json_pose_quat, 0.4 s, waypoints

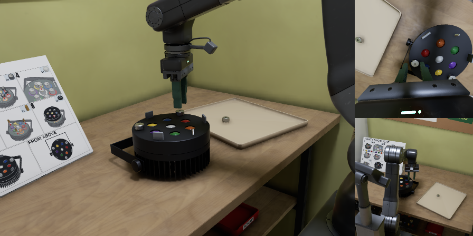R 541 28 143, 0 0 -100, -40 92 0, 33. Base. Camera -48 677 414, 64 -69 -34, -74 -67 -4
{"arm": {"position": [0.541, 0.028, 0.143], "rotation": [0.000, 0.205, -0.979, 0.002], "gripper": 0.033}, "base": [0.000, 0.000, 0.000]}

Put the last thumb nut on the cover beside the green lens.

{"arm": {"position": [0.543, -0.004, 0.154], "rotation": [0.000, 0.338, -0.941, 0.002]}}
